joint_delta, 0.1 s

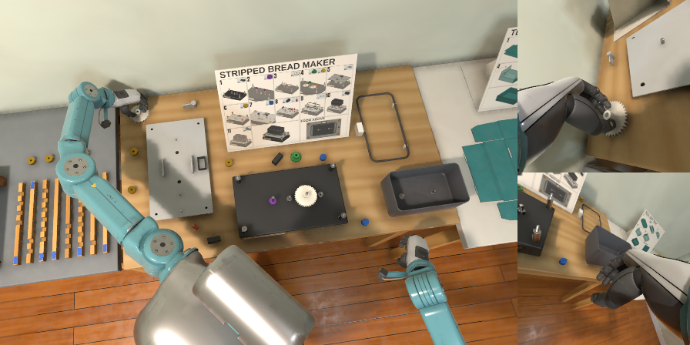R joints 94 65 -70 127 67 -78 49, 499 -241 143, 0 0 -100, 98 22 0, 26, tips 15 26 125, 24 67 126, 6 67 125. L joints 81 93 -89 51 140 -59 -72, 382 713 24, 0 0 -100, -97 23 0, 22, tips 15 -29 124, 24 -66 125, 6 -65 125. Torso joints 210. Base. Camera 163 -5 1195, 25 20 -95, 62 -78 0

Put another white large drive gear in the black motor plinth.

Rt500500500i500501500m500500500 L500500500500500500500493t500496500i500504500m500505500 B500500500
